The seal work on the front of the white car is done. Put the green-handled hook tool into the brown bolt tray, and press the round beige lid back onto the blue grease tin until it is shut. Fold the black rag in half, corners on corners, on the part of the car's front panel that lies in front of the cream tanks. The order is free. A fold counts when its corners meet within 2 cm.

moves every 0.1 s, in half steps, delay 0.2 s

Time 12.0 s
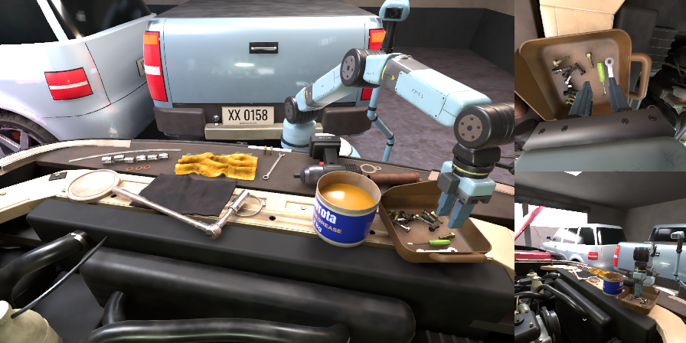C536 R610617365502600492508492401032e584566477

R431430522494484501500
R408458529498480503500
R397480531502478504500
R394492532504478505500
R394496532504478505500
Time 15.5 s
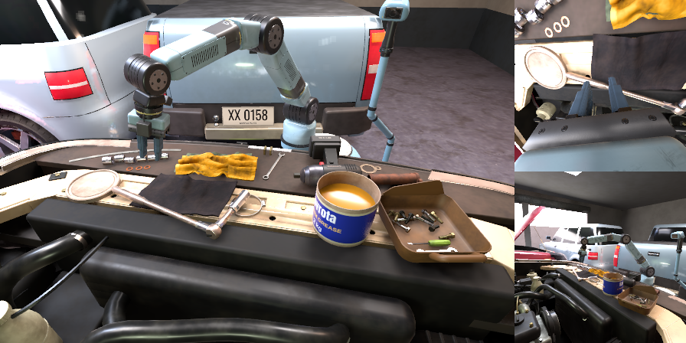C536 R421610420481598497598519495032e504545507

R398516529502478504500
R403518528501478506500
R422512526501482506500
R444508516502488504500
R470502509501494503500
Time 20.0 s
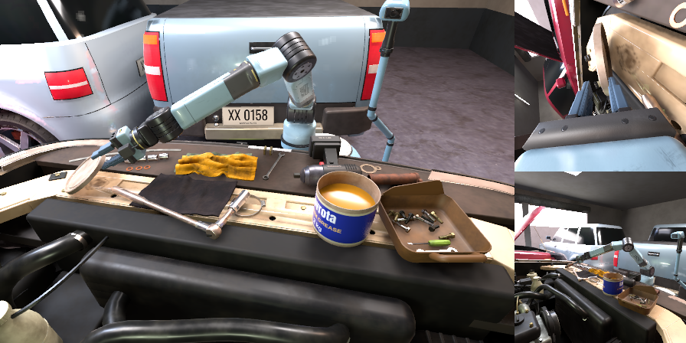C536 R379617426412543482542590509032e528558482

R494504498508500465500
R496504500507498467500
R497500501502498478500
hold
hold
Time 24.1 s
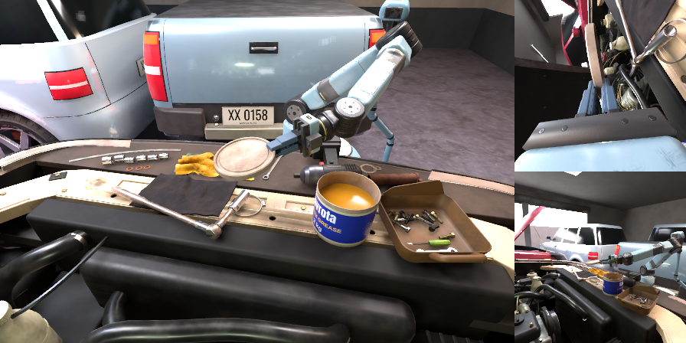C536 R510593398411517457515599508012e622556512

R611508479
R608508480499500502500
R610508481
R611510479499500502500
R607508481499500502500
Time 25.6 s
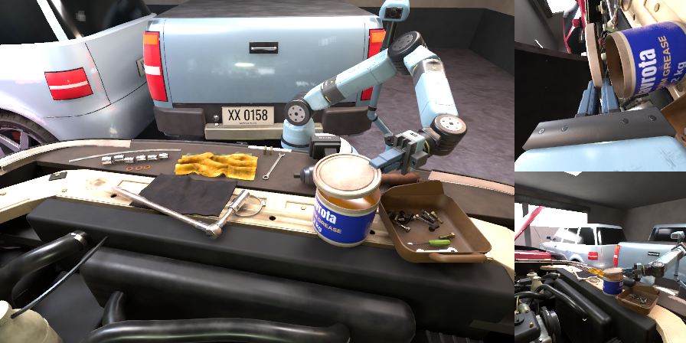C536 R568598387411514457513599506012e637565520

R501520487
R502520494
R501516498
R500508500
hold
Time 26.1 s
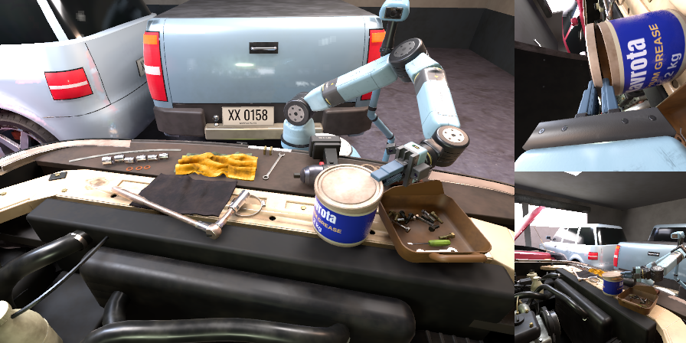C536 R569604382411514457513599506012e637570515

hold
R500502500499500497510
R500502500499500497506
hold
hold
R503504502
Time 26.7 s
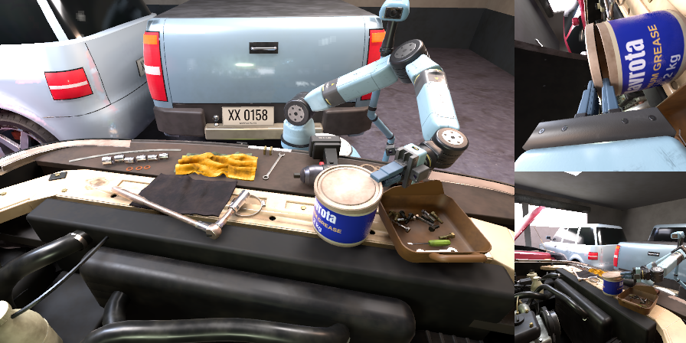C536 R569604382411513457512599506017e638571514

R506500502
R515498507
R524498511
R535496516
R539496518
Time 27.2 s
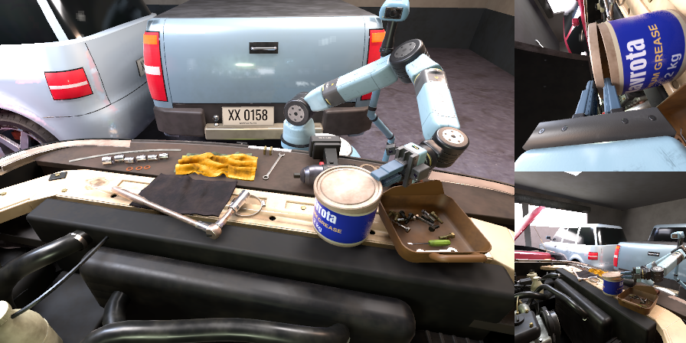C536 R569604383411513457512599505018e638570515

R531496515
R513494509
R503496502
hold
hold
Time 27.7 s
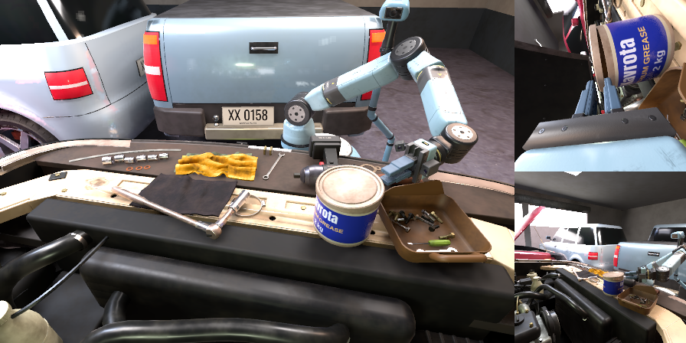C536 R577603386411514457513599506018e640569519

hold
R497488501501504491540
R496476500503508481540
R491468499504510472540
R491466499505512467540
R488468500504514464540
R488474500504514464533
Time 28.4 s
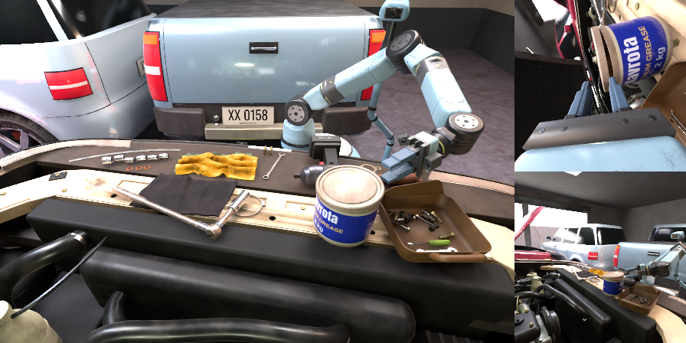C536 R576600386411525461525597507038e633562517

R487480499504514464500
R484482499504514464500
R479488499504514464500
R478492498504514464500
R478500498504514464500
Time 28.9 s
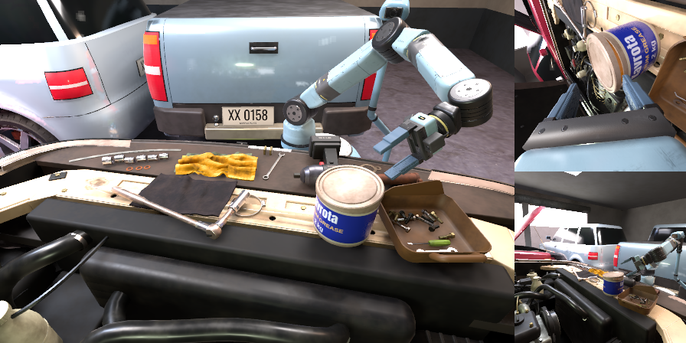C536 R572594386420554474555583505080e617552512

R475502498504514464500
R475506498504514464500e452492474
R473506497504514464500
R476508496504514464500
R473510497504514464500
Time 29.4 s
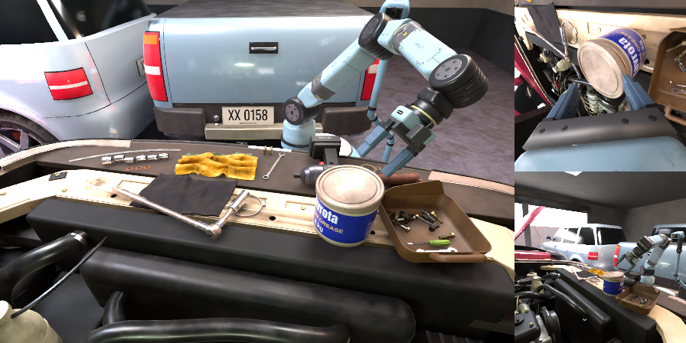C536 R566594385439578485579561498080e602548505

R478510498504514464500
R479510496504514464500
R480512494504514464500
R480512494504514464500
R481512493503512466500
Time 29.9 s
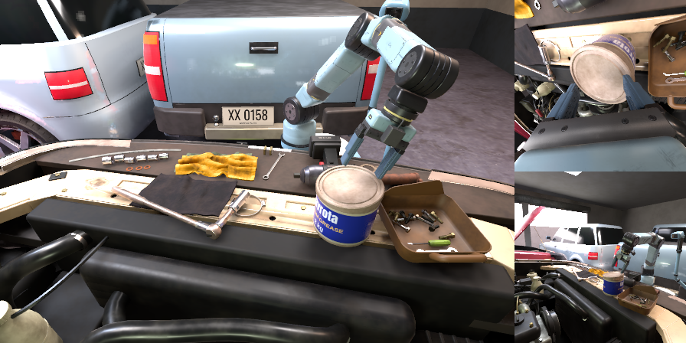C536 R560597384467594495594533488080e588547498

R484512492503512469500
R488512492503510473500
R493508496501508479500
R496504500500504488500
hold
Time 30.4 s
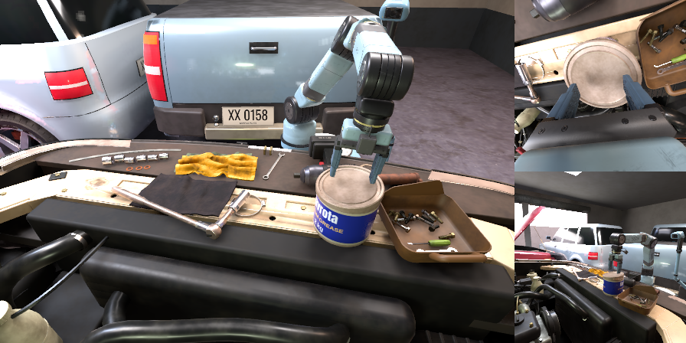C536 R555601382495600500597505478080e576548492

hold
hold
R500498500500512500500
R498498499500524500500
R497500498500532500500
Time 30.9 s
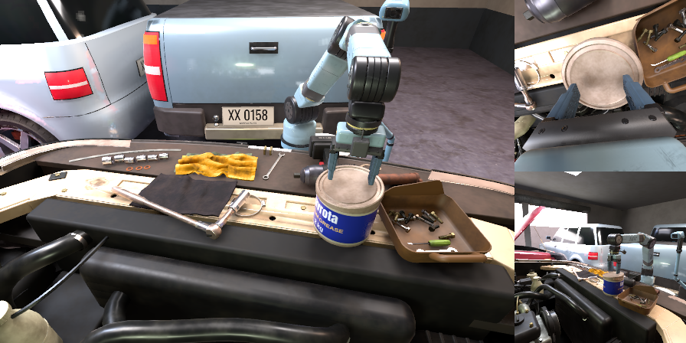C536 R554602382500600500597500475080e574548491

R496500500500536500500e513508494
R496500500500538500500
R497498501500538500500
R496498500500538500500
R497500498500538500500
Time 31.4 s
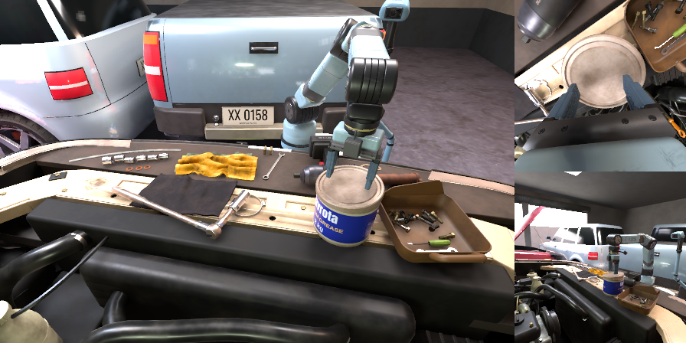C536 R553602381500600500584500446080e576549490

R497500498500538500500
R496500500500538500500
R496500500500538500500
R496500500500538500500
R496500500500536500500
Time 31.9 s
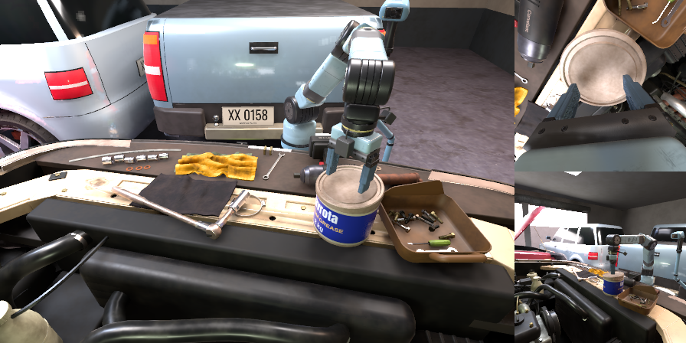C536 R552603381501600500560500420080e577551489

R496500500500536500500
R498502499502536501500e514512493
R498506499501534503500
R498514499500522500500
R497518501500510500500
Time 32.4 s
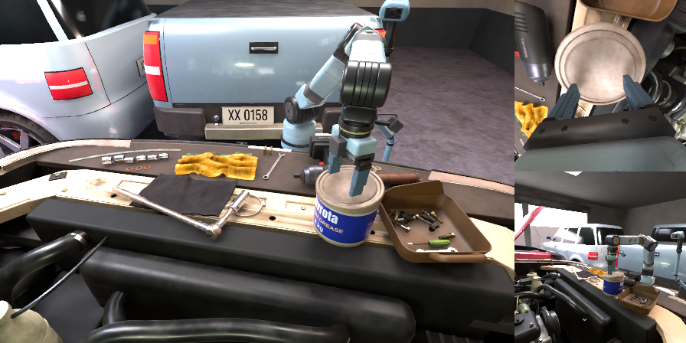C536 R551604380500600500530500405080e579552488

R502512504
R507510504500502500500
R507510504500510500500
R504510505500518500500
R504510505500524500500
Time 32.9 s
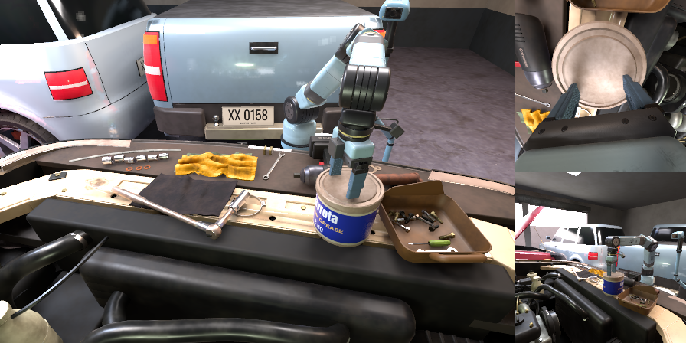C536 R551605381500600500522500402080e580553487

R502510504500526500500
R502510504499526502500
R502510504499526502500
R502508504500524500500
R503508502500524500500
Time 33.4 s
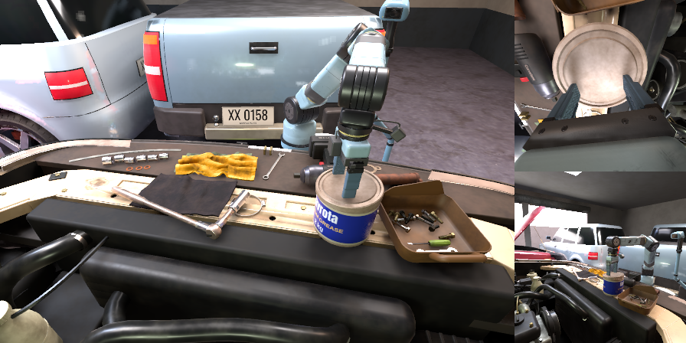C536 R551606382500600500500500400079e582553488

R506508502499526502500
R511504502497524501500
R517494499497516501500e517504504
R522484495
R522476495
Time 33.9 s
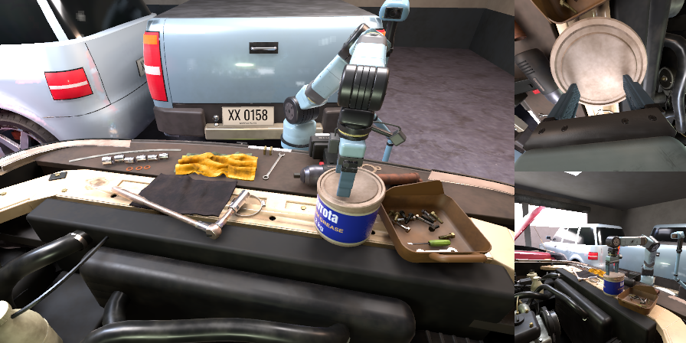C536 R551606383500600501479501402080e583553488

R514474497
R509484497
hold
hold
hold
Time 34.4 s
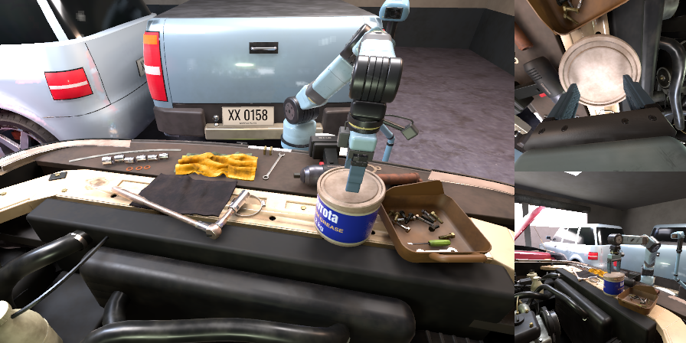C536 R555602382500600500478500402080e585554488

R494502501500490500500
R488506500500478500500
R484510499500474500500
R485512497500476500500
R491516499500484500500
R497520501500496500500
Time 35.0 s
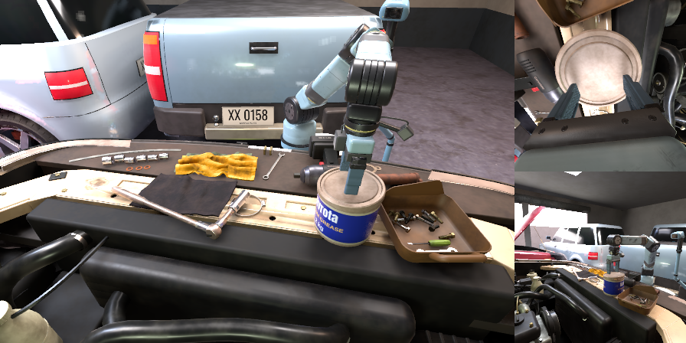C536 R553603381500600500490500400080e583554488

R501512503500508500500
R501510503500518500500
R502508504500524500500
R505508503499526502500
R508508503497526501500
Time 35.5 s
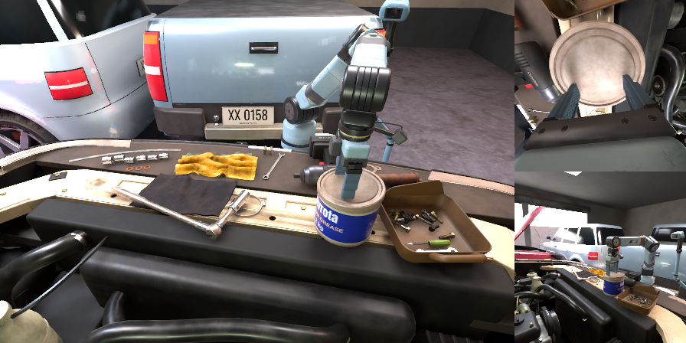C536 R551606382500600501491501400079e583554487

R511510502497526501500e519504503
R509510501498526499500e521506501
R506506502497524501500
R500498504497524501500
R502498504500524500500
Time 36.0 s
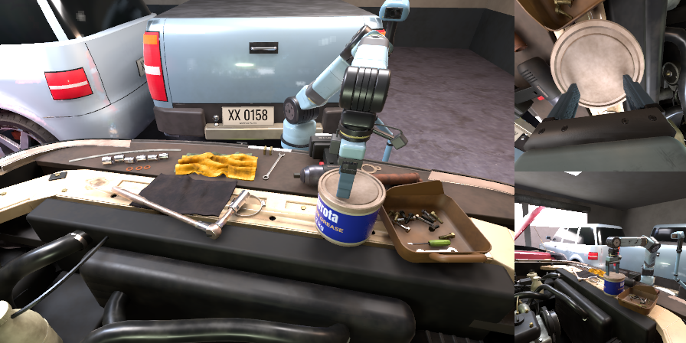C536 R552607382500600501469501405080e585555487

R502498504500524500500
R503498502500524500500
R502498504500524500500
R503496502500522500500
R509484497500514500500
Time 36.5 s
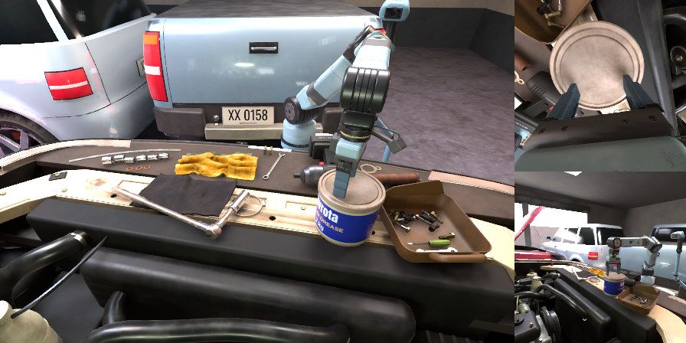C536 R552607383500600500449500414080e588555488

R514472490
R515470491
R513476491
R508486495
hold
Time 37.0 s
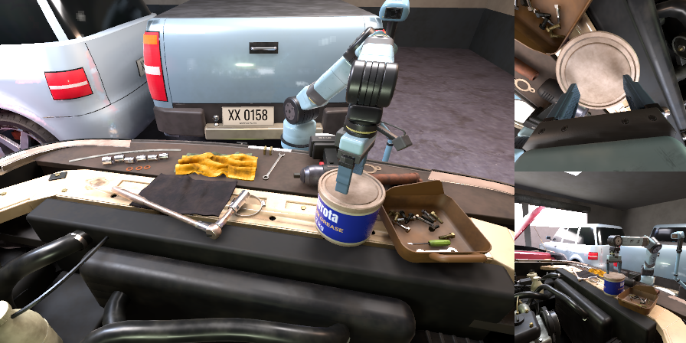C536 R555603382500600500441500420080e588556487

R502496501
hold
R502500501
R503514499
R504528500
R504530500
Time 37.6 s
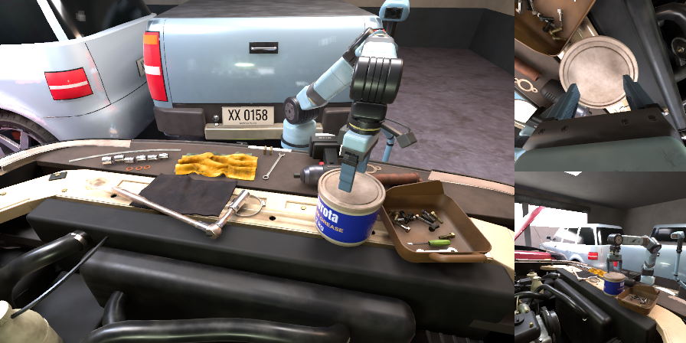C536 R555602381500600500441500420080e587556487

R502524501
R500522500
R500524500e512510496
R500532500
R500538500
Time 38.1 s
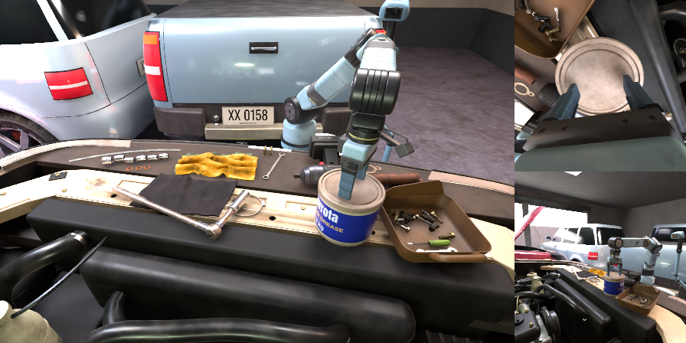C536 R556607381500600500441500419080e589557487

hold
R500534500
R499514502
R497492501
R496472502
R496456502
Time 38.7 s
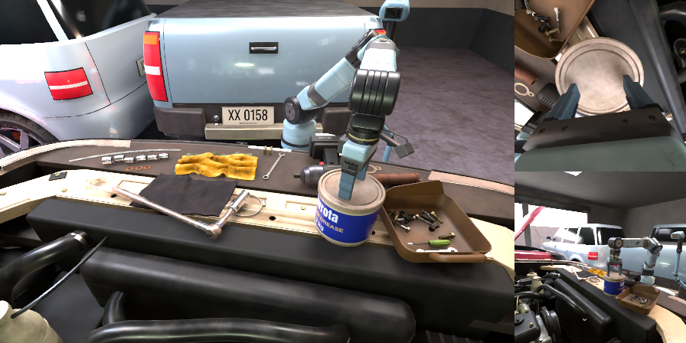C536 R556608381500600500441500419080e589557487

R499466502
hold
hold
hold
R481490507500490500466
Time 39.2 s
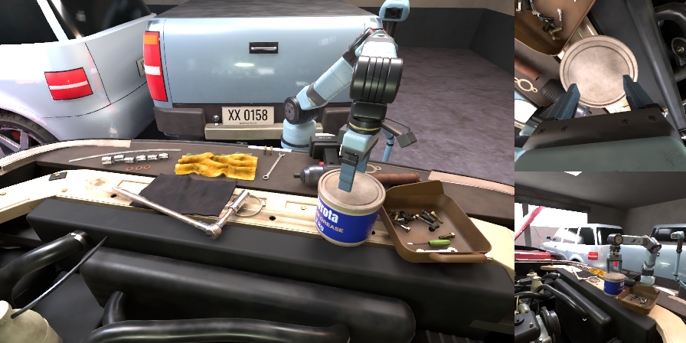C536 R555602381500600500441500420080e587556487

R458484513500478500500
R439476520500470500500
R434476522500464500500
R428476523500462500500e467482507
R425478523500462500500
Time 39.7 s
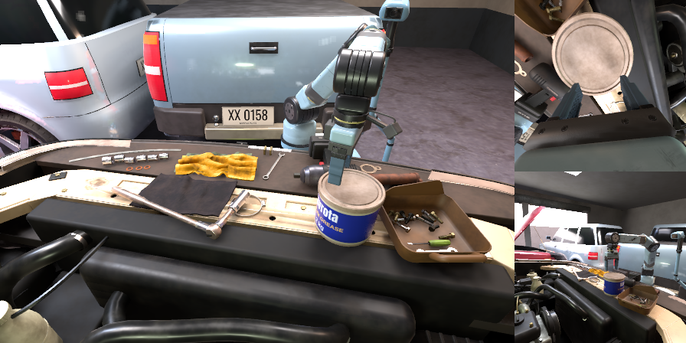C536 R546599384500600500455500411066e583553488

R427484524500462500500
R424486525500462500500
R427492524500462500500
R425496523500462500500
R426498526499462502500
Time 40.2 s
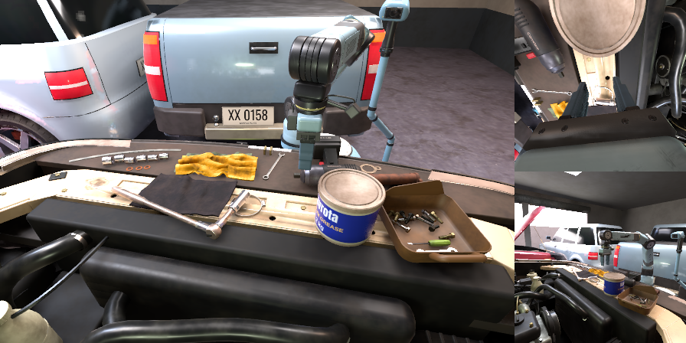C536 R526595390501600500489500401046e573548491

R424500525499462502500
R424498525500462500500
R424502525502462501500e464496501
R427504524502462501500e467498500
R427504524500462500500e463496502
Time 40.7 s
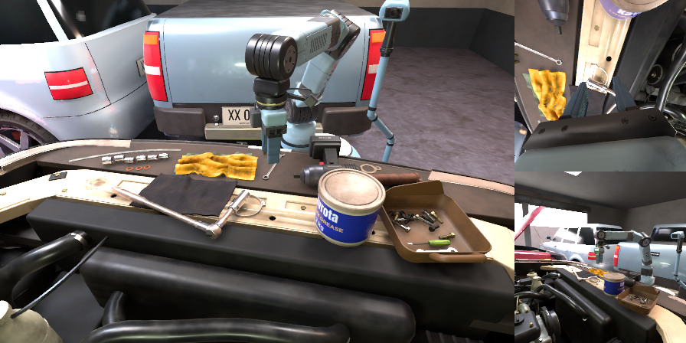C536 R506595397501600500524500403046e562544493

R424506525500462500500
R428508523500462500500
R427510524500462500500
R427510524500462500500
R427512524499462502500
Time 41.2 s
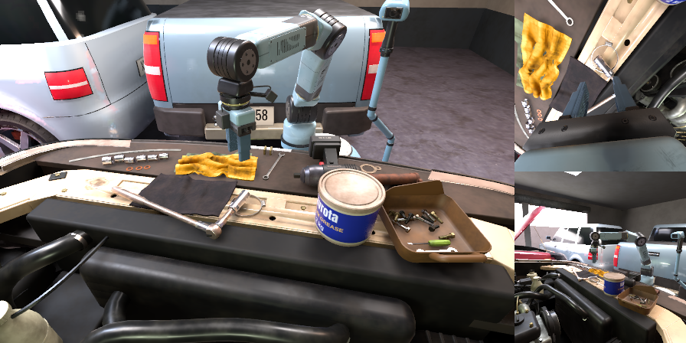C536 R486598403500600500557500418046e552543493

R427514524499462502500
R427514524500462500500
R428518523500462500500e460510496
R428520523500462500500
R430518524500462500500
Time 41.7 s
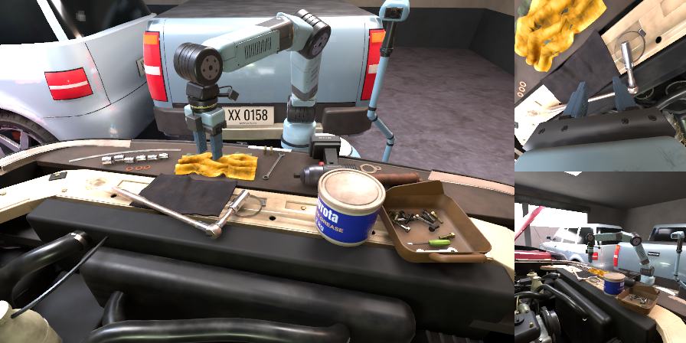C536 R466602410500600500582500443046e540544494

R427518524500464500500
R434518522500464500500
R445514519499470502500
R462508514499480502500
R483500508500490500500
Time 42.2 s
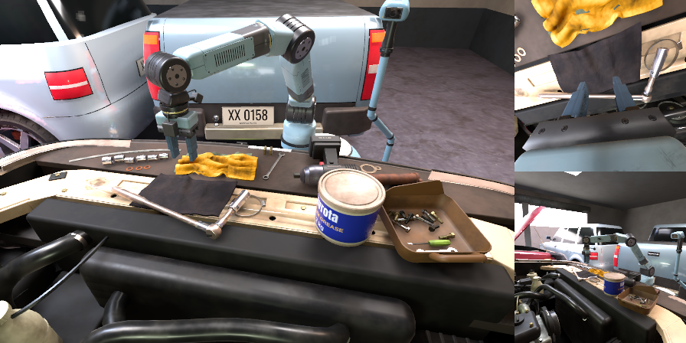C536 R447608416500600500596500473046e527546493

R493500503
hold
hold
R506520494500498500500
R509546487500494500500
R510572480500492500500e510518478
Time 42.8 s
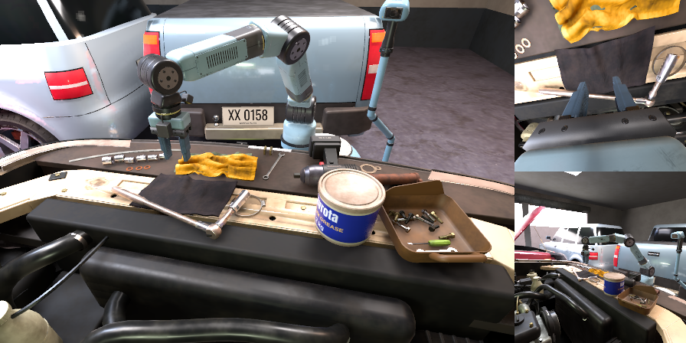C536 R444609417500600500598500480046e524547494

R510580480499492502500
R511578483500494500500
R508570488500496500500
R505560492
R504548498
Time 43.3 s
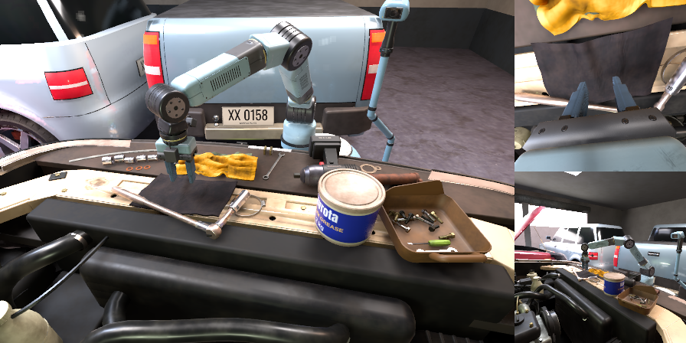C536 R446627413500600500599500486046e525551489

R502534501
R502524501
R502510501
hold
hold
